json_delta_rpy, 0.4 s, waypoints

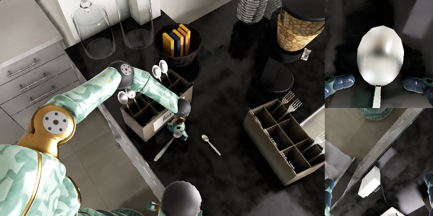R 357 26 327, 0 0 -100, 0 100 0, 83, tips 0 -50 96, 0 49 97. L 299 392 -2, -8 -15 -98, 87 -49 0, 40, tips 0 26 84, 0 -25 84. Camera 364 -78 956, -12 52 -84, 99 16 -5

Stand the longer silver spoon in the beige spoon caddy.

{"right": {"position": {"x": 0.3, "y": 0.4, "z": 0.0}}, "left": {"position": {"x": -0.2, "y": 0.9, "z": -1.9}, "rotation": {"roll": 0.0, "pitch": 0.1, "yaw": 0.0}, "grip": 0.37, "thumb": {"thumb_x": 0.0, "thumb_y": -5.0, "thumb_z": 0.0}, "index": {"index_x": 0.0, "index_y": 6.0, "index_z": 1.0}}}
